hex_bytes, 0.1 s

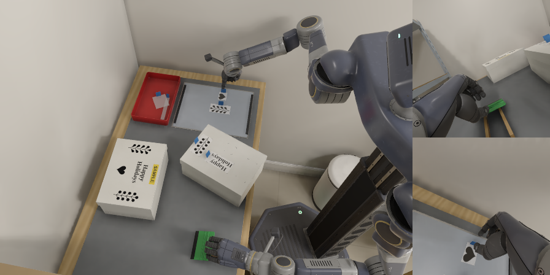R 89 1153 1039, -18 98 -12, 30 17 94, 8, tips 15 31 124, 16 63 126, 6 44 74, -10 40 66, -22 39 60. L 38 1127 319, -48 80 36, 81 56 -15, 20, tips 15 -29 125, 21 -64 125, 4 -64 125, -12 -65 122, -27 -67 110. Base. Camera 1209, 1 84 55, 100 -1 0

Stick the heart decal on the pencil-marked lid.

7F67F8821800800800EB78008008008017F2800800800800800800800800800800800800800800800800CC0800800800800800800800800800800800800800800800800800800
